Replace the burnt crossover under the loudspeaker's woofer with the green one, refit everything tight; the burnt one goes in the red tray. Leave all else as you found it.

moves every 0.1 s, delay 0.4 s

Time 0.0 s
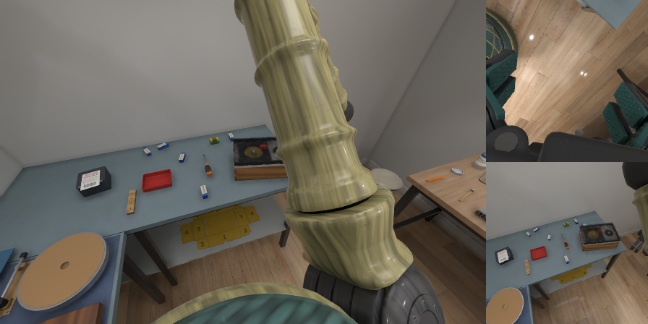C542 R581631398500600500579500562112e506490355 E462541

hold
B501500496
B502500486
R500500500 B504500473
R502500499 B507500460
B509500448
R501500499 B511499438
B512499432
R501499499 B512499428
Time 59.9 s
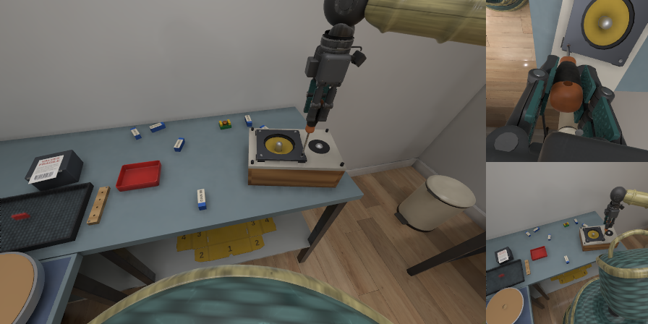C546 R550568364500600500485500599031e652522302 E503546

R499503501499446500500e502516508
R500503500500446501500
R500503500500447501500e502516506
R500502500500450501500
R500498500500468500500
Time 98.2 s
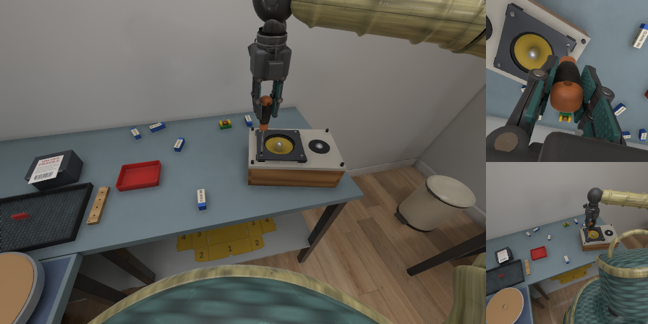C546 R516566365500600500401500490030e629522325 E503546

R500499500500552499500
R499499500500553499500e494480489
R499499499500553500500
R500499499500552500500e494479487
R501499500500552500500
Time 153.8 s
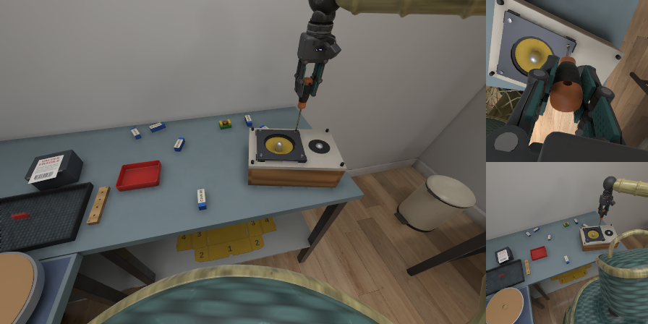C546 R551567398501600501598499519030e633507311 E503546

R500503500499447501500e507519506
R500503500500447501500
R500503500499447501500e506518506
R500503500499447501500
R500503500499447501500e504516506
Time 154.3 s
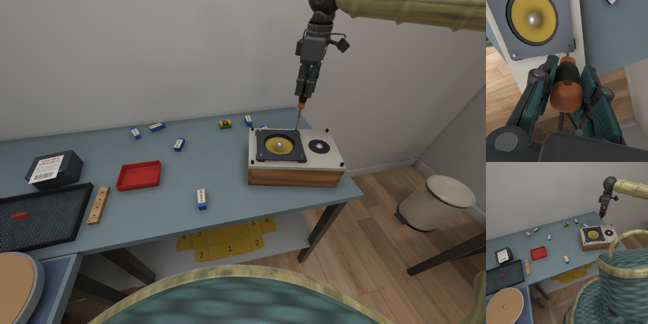C546 R551568398501600500529500596030e637518315 E503546

R500503500500447501500
R500503501499447501500e503516506
R500503501499447501500
R500503501500447501500e503515505
R500503500500447501500
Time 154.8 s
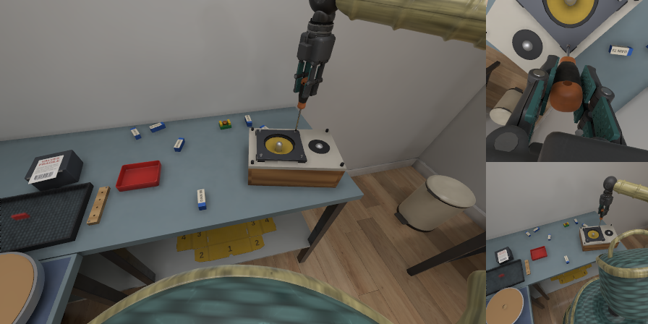C546 R551568398501600500444500583030e639524318 E503546

R500502500500453501500e503513504
R500498500500473501500
R500495499500497501500
R500495499500524501500
R499497499500544500500e499490496
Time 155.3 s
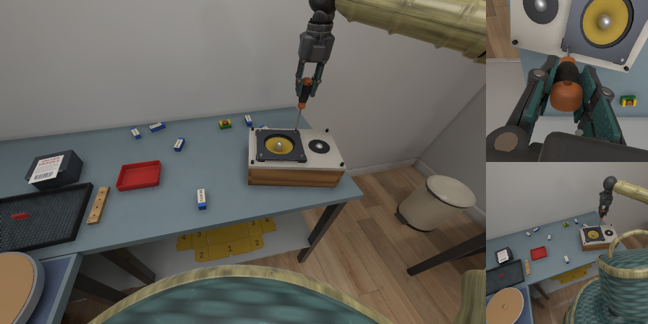C546 R551567398501600500400501491030e640531321 E503546

R499499500500552499500
R499500500500552499500e498489496
R499499500500552500500
R500499500500553500500e498488495
R500499500500552500500
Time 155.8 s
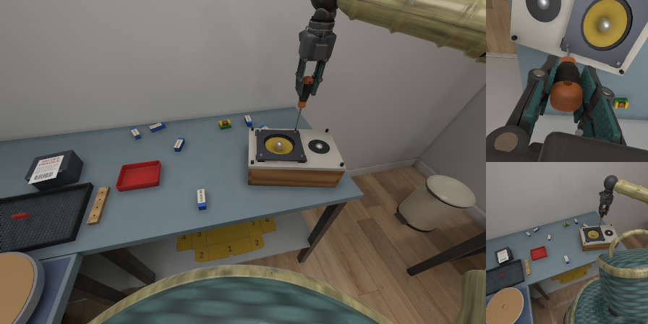C546 R551566398500600500402500521030e640527319 E503546

R499499500500552499500e497488495
R499499500500552499500
R499500500500553499500e496487495
R500499500500553500500
R500499500500552500500e496486494
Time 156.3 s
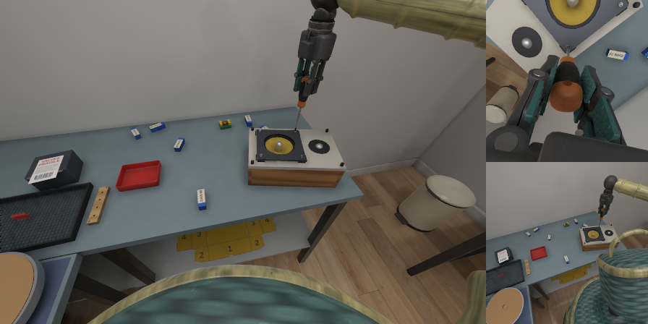C546 R551566398499600500464500593030e638521316 E503546

R500499500500552500500
R499500500500553499500e495485494
R499499499500553499500
R500499500500553499500e493484494
R500498500500552500500
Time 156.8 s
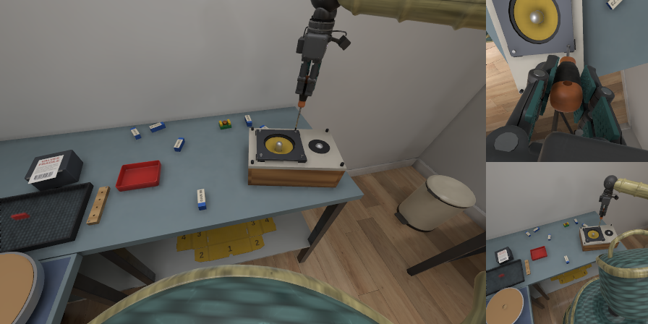C546 R551566398499600500549500587030e636515314 E503546

R500500500500552500500e492484493
R500499499500552500500
R500499499500553499500e490482492
R500499499500553499500
R500500500500552499500e488481492
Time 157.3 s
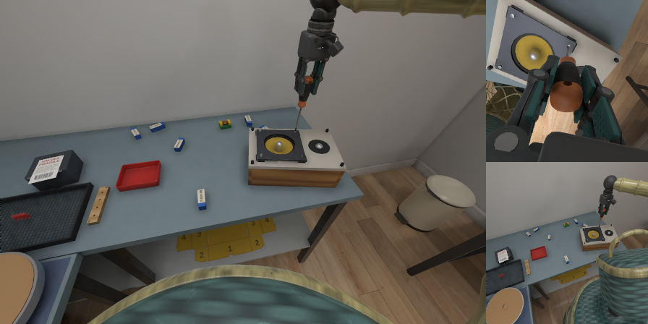C546 R551566398500600500600500497030e632504310 E503546

R500499500500552500500
R500500500500546500500e488483493
R500503499500527500500
R499507499
R500505500
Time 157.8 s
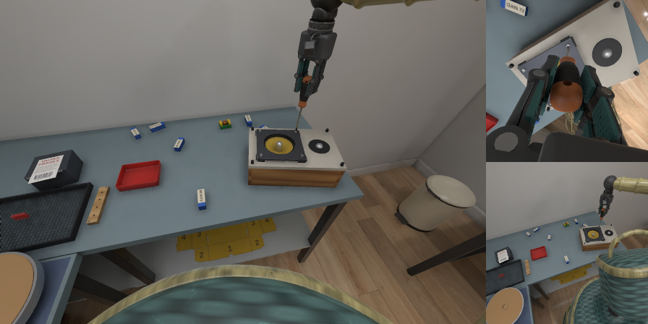C546 R551566398500600500552500415030e625493305 E503546

R500503500500500500500
hold
hold
R499503501500477500500e508512506
R499503501500455500500
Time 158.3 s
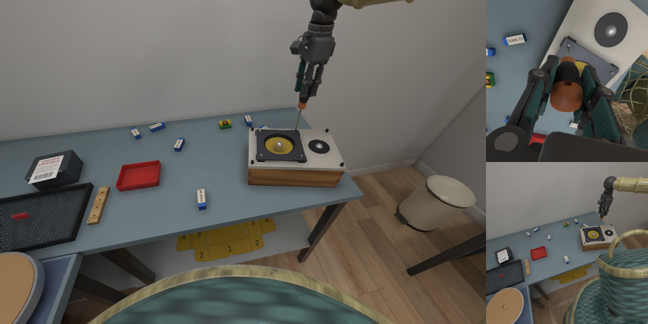C546 R551567398500600500521500402030e624491304 E503546

R500503501500447501500e516523510
R500503500500447501500
R500503500500446501500e515523508
R499503500500446501500
R500503501500446501500e512523509
R500503500500446501500
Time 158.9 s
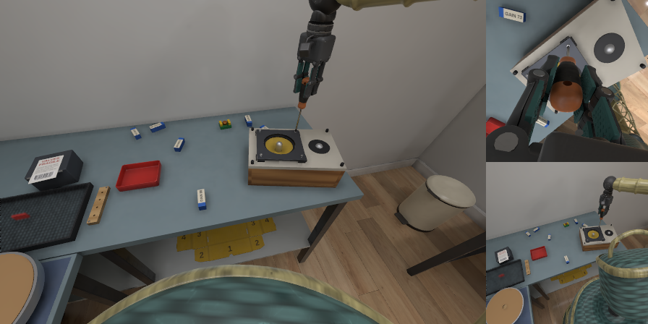C546 R551568398501600500573500432030e629499308 E503546

R500503500500446501500e511521508
R500503500500446501500
R500503500499446501500e508520507
R500503500500446501500
R500503500500446501500e507519507
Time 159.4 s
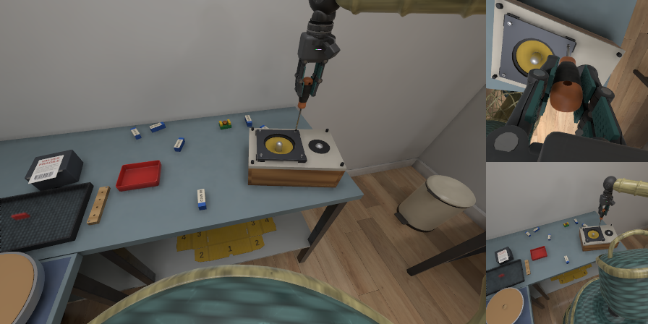C546 R551567398501600501597499524030e634509312 E503546

R500503500500446501500
R500503501499446501500e506518507
R500503501500447501500
R500503500500447501500e505518506
R500503500500446501500
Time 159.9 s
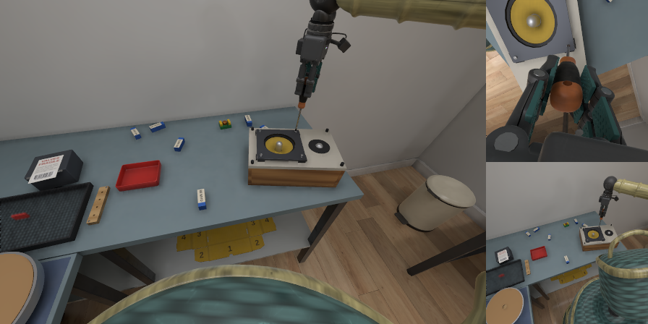C546 R551567398500600501543499590030e637515314 E503546

R500503501500446501500e504516506
R500503501500447501500
R500503501500446501500e503516506
R499503500500446501500
R500503500500446501500e503515505
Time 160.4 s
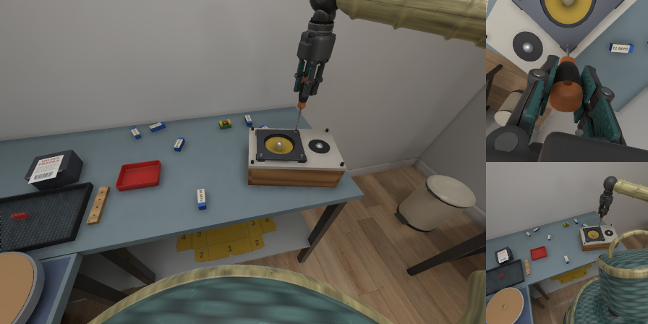C546 R551567398500600500448500585030e639523317 E503546

R500502500500450501500
R500499500500468501500
R500496500500491501500
R500495499501519500500e501498498
R499496499501541500500e500493497
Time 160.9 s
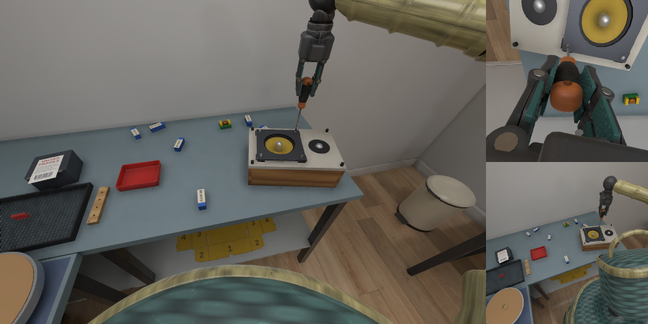C546 R551567398501600500400501494030e640530321 E503546

R499499500500551500500e499490496
R499499500500553500500
R499500500500553500500e498488495
R500498499500552499500
R500500500500552500500e497487495
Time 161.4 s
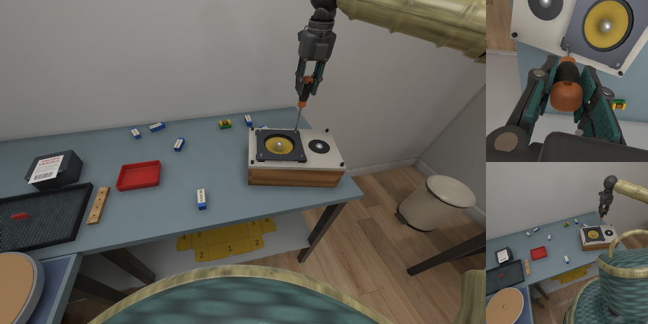C546 R551566398500600500401500517030e640528319 E503546

R499499500500553500500e498489495
R500499500500552500500
R500499500500552499500e496486495
R499499500500552499500
R499499500500553500500e495486495
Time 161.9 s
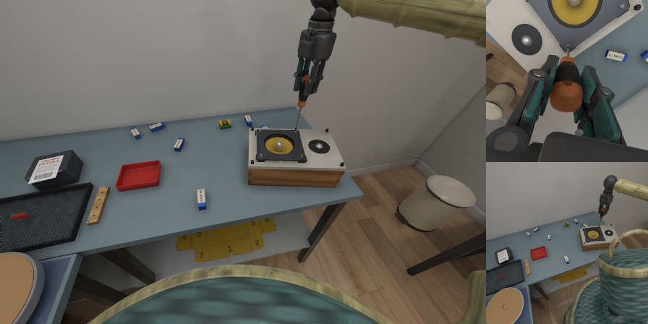C546 R551566398500600500451500587030e639522317 E503546

R500499500500553500500
R500500500500552500500e495486494
R500499499500552500500
R500500499500552499500e493484494
R500499500500552499500
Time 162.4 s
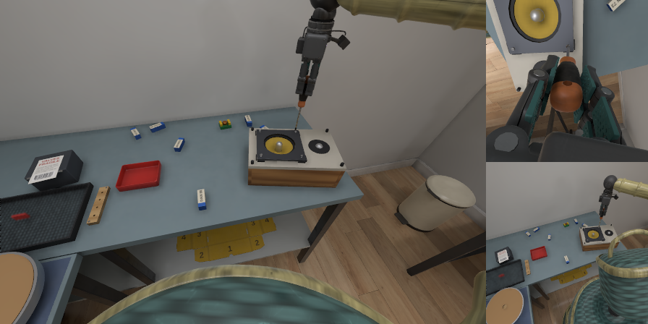C546 R551566398500600500546500589030e637515314 E503546

R499499500500553500500e492484494
R499498500500553500500
R500499499500552500500e490482492
R500499499500552499500e490482492
R500499500500553499500
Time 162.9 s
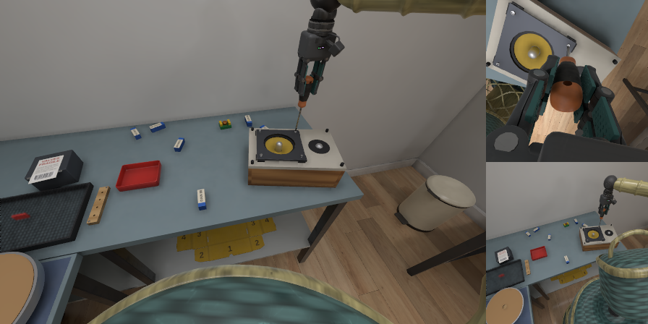C546 R551566398500600500599500510030e633506310 E503546

R500499500500553500500e486480492
R499500499500548500500
R500504499500530500500e492490496
R500506500500511499500e498499500
R500506500500502500500e501502501
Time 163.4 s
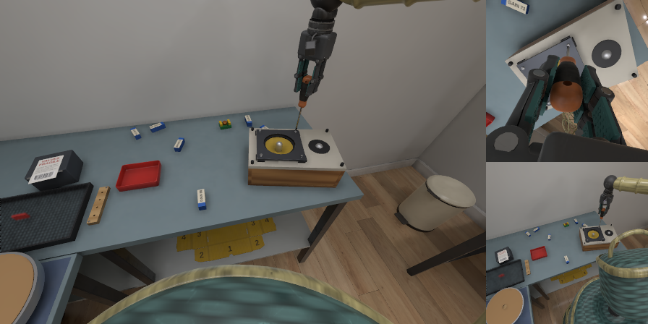C546 R551566398500600500563500422030e627496306 E503546

Re501501501
hold
hold
R500503501500477500500e508511505
R499503501500455500500
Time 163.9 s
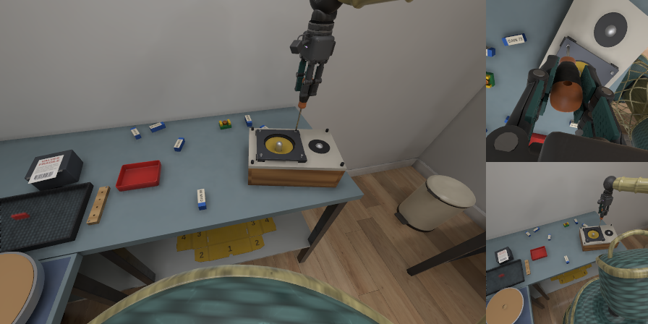C546 R551567398500600500521500402030e623491304 E503546

R500503501500447501500e516523509
R500503500500447501500
R500503500500447501500e516523508
R499503500500447501500
R500503501499446501500e513523508
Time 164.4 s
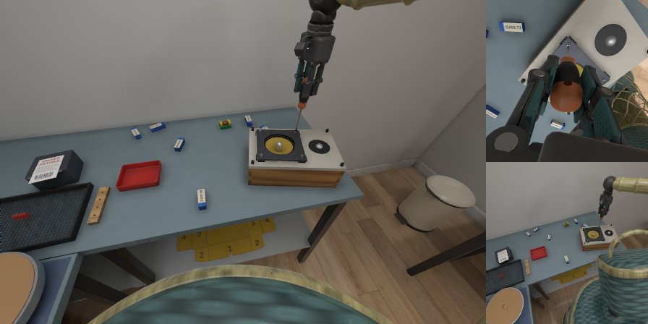C546 R551567398501600500559499419030e627496307 E503546

R500503500500446501500
R500503500500446501500e511521507
R500503500500446501500
R500503500499446501500e509520507
R500503500499446501500
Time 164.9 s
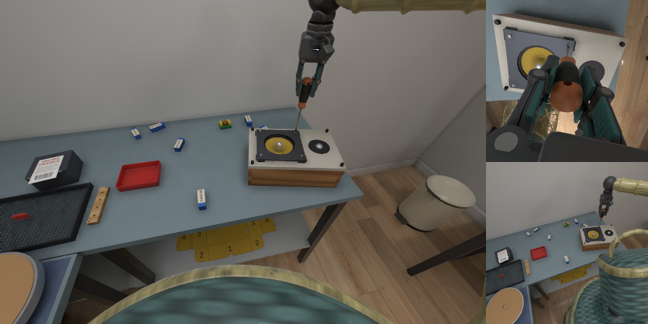C546 R551567398501600500600499504030e633506311 E503546

R500503500500446501500e507519507
R500503500500446501500
R500503501499447501500e506518507
R500503501500447501500
R500503500500446501500e505517506
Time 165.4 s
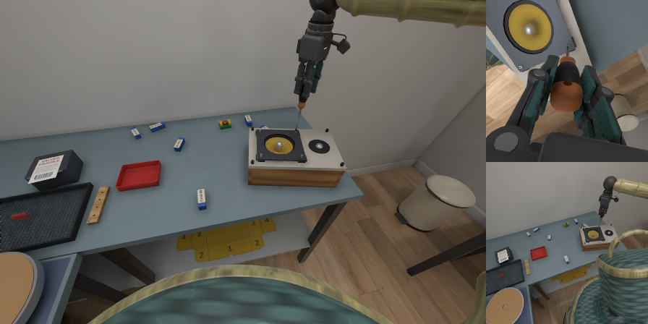C546 R551567398500600501551499586030e637515314 E503546

R500503500500446501500
R500503501500446501500e504517506
R500503501500447500500
R500503501500446501500e503514505
R500503500500446501500e504516505
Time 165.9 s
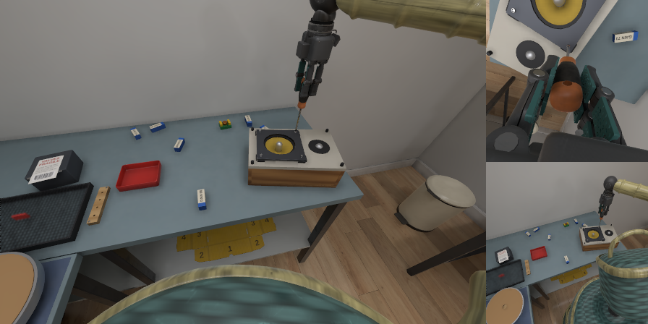C546 R551567398500600500457500590030e639523317 E503546

R500503500500446501500
R500502501500450501500e503514504
R499499500500469501500
R499496500501492501500
R499495499501519500500
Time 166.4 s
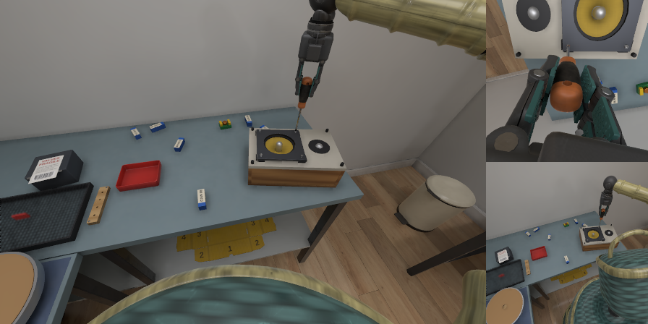C546 R551567398500600500401500513030e640529320 E503546

R499496499501541500500e500491496
R500498500500550500500e500491496
R500500500500552500500
R500500500500552500500e498488495
R499499499500553499500
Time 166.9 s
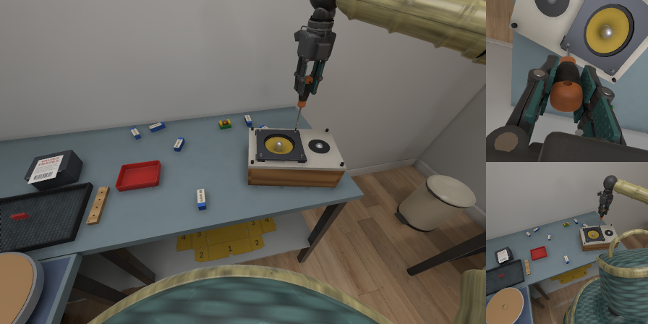C546 R550566398500600500401500489030e639530320 E503546

R499499500500553500500e497488495
R500498500500553500500
R500499500500552500500e497488495
R499499500500552499500
R499500500500553499500e496486495
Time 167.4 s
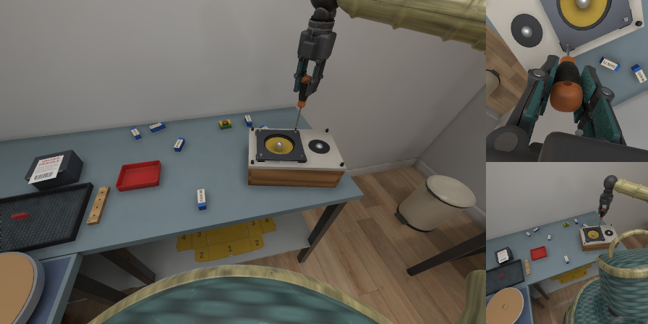C546 R550566398500600500443500582030e638522317 E503546

R499499500500552500500
R500499499500552500500e496486494
R500499500500553499500
R500499500500553499500e494485494
R500499500500552500500
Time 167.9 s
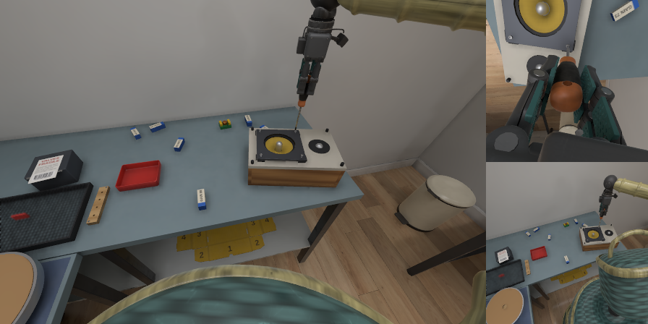C546 R551566398500600500537500593030e636514314 E503546

R500500499500552500500e493484493
R500499499500552500500
R499499500500553499500e491483493
R499499500500553499500
R500500500500553500500e489481492
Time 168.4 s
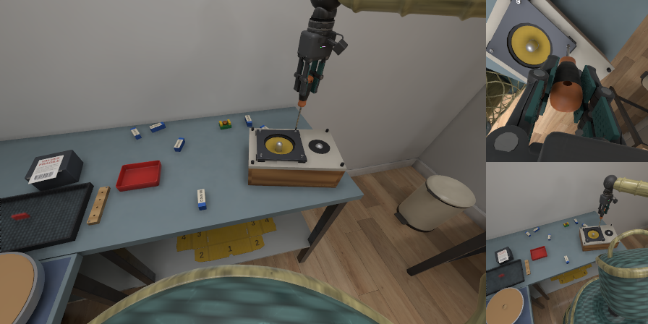C546 R551566398500600500596500529030e634508311 E503546

R500499499500552500500e489481491
R500499499500552499500e487480491
R499500500500549499500
R499503500500531500500e492489495
R500506499
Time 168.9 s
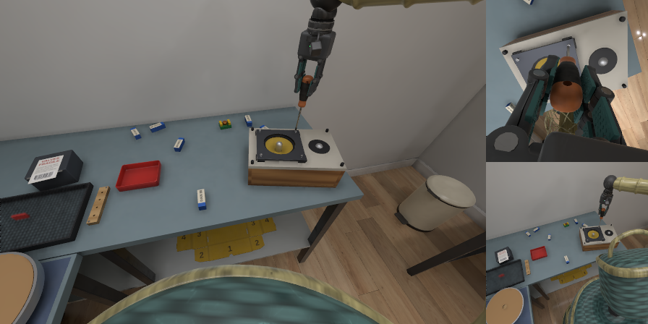C546 R551566398500600500577500436030e628498307 E503546

R501506500500502500500
hold
hold
R500503500500477500500e509511504
R500503500500455501500
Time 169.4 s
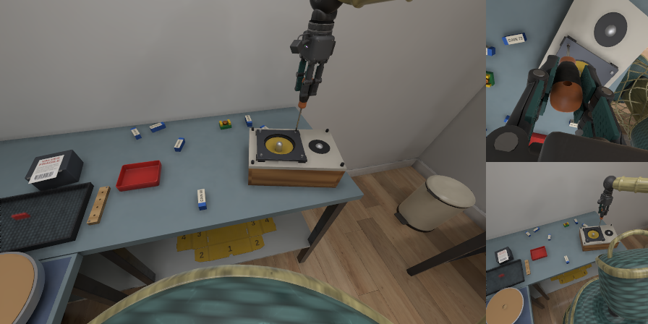C546 R551567398500600500521500402030e623490304 E503546

R501503501500447501500e517524509
R500503500500447501500
R499503500500447501500e515523509
R499503500500446501500
R500503501500446501500e513522508
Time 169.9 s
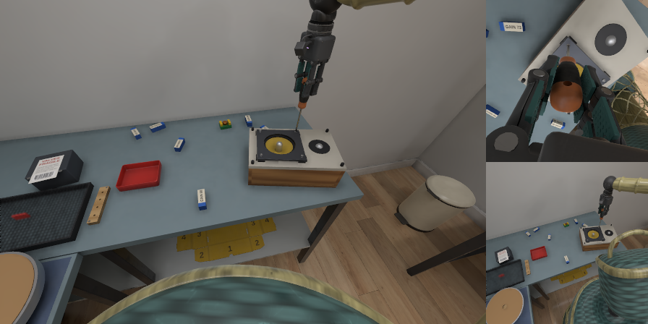C546 R551567398500600500558500419030e627496307 E503546

R500503500500446501500
R500503500500446501500e511521507
R500503500500447501500
R500503501499447501500e509520507
R500503500500446501500
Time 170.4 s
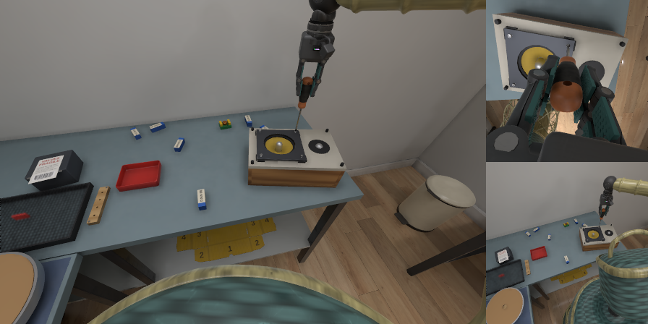C546 R551567398501600500600499504030e633506311 E503546

R500503500500446501500e508520507
R500503500500446501500
R500503501499446501500e506518507
R500503501500446501500
R500503500500447501500e505517506
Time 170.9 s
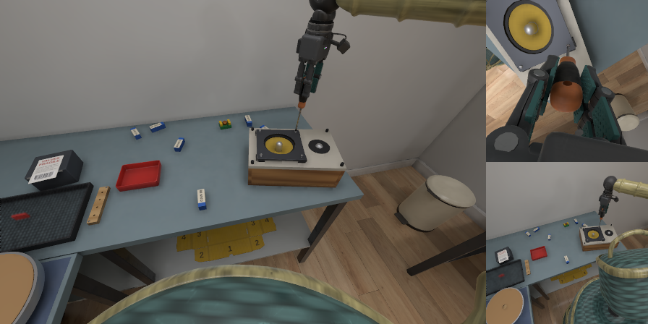C546 R551567398501600500560499580030e636513313 E503546

R500503500500446501500
R500503501500446501500e504517506
R500503501500447501500
R500503501500447501500e503515505
R500503501500446501500
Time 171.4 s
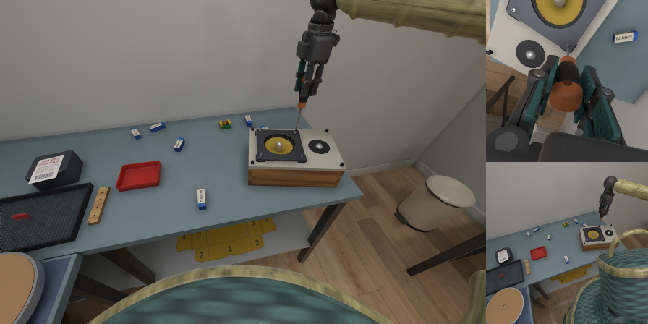C546 R551567398500600500457500590030e639523317 E503546

R500503501500446501500e503515505
R500502500500449501500
R500499500501468501500
R500496499501491500500e502503500
R499495500501519500500e500497499
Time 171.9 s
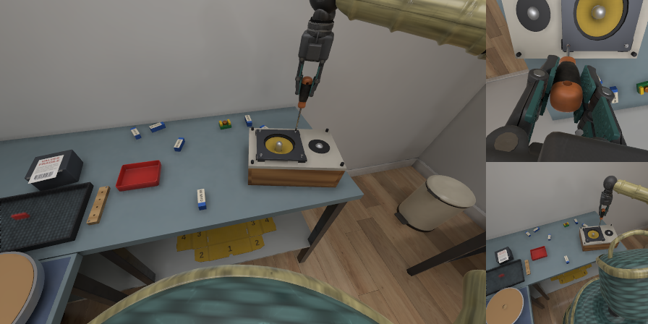C546 R551567399500600500403500524030e639528320 E503546

R499497500500541500500e499492497
R499499499500551500500
R500499499500553500500e498487495
R500499500500552500500
R500499500500552499500e497488496
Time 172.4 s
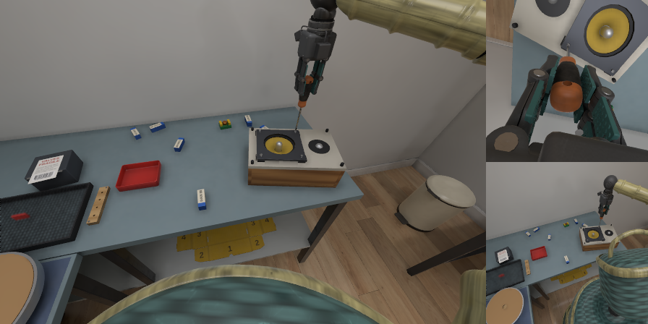C546 R551566398500600500400500498030e640529320 E503546

R499499500500553499500
R499499500500553500500e497488495
R500499500500552500500
R500500500500552500500e496487495
R499499500500552499500
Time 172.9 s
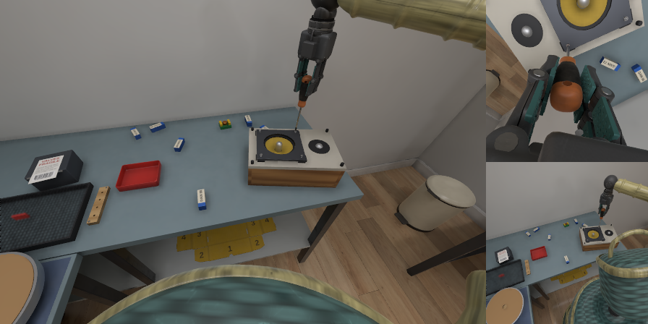C546 R551566398500600500435500576030e639523317 E503546

R499499499500553499500e495486495
R499499499500553499500
R500500500500553500500e495486494
R500499500500553500500
R500499500500553500500e494484493
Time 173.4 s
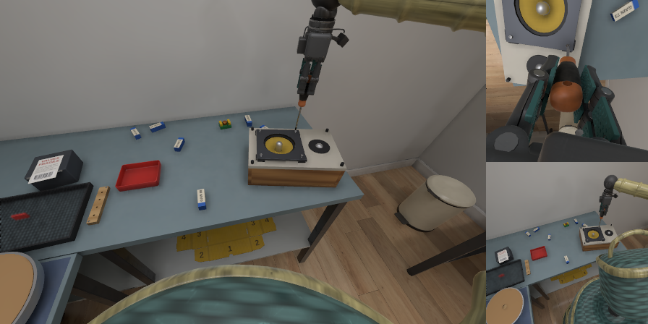C546 R551566399500600500527500596030e637516314 E503546

R499498499500552499500
R500499499500552499500e492483493
R500500500500552500500
R500500500500553500500e491483493
R500499499500553499500
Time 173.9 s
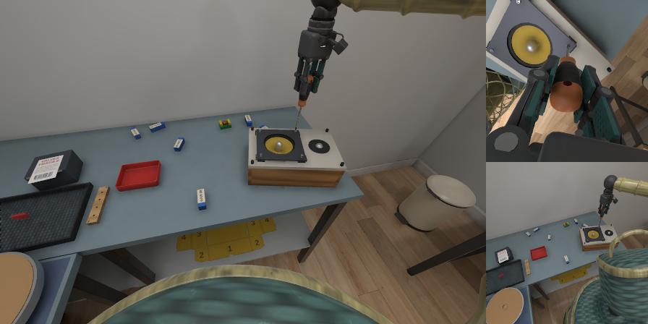C546 R551566398500600500598500520030e632505310 E503546

R499499499500553499500e488481492
R499498500500552499500
R500500500500549500500e487482492
R500503500500531500500
R500507499
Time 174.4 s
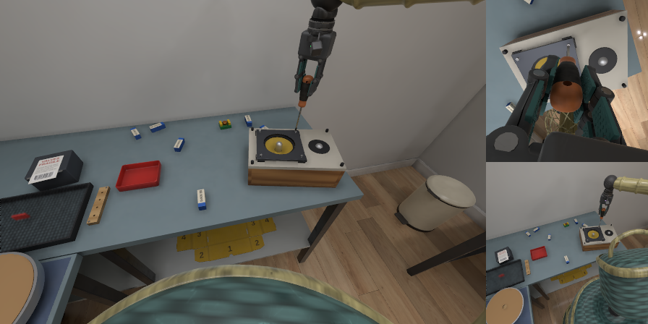C546 R551566398500600500577500436030e628497307 E503546

R500506500500501500500
hold
R500503500500500500500
hold
R500503500500496500500
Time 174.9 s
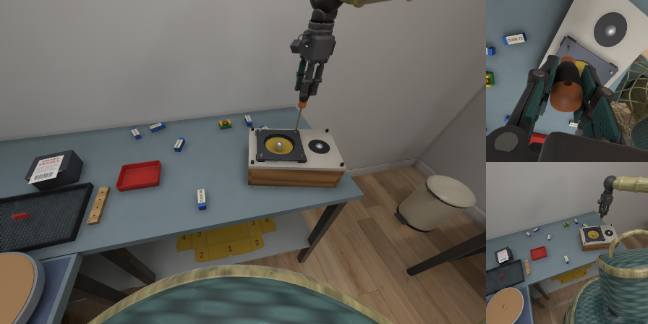C546 R551567398500600500521500402030e623490304 E503546

R500503501500478500500e508512505
R500503501500458500500
R500503501500449501500e517523509
R500503500500447501500
R500503500500446501500e515523509
R500503500500445501500
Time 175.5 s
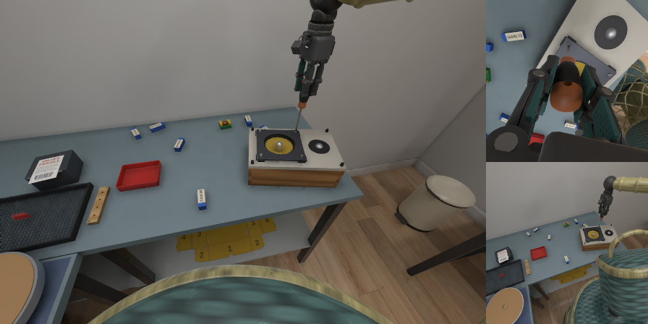C546 R551567398501600500542500409030e625493306 E503546

R500503501500446501500e513522508
R500503500500447501500
R500503500500446501500e510521508
R500503500500446501500
R500503501499446501500e509521508
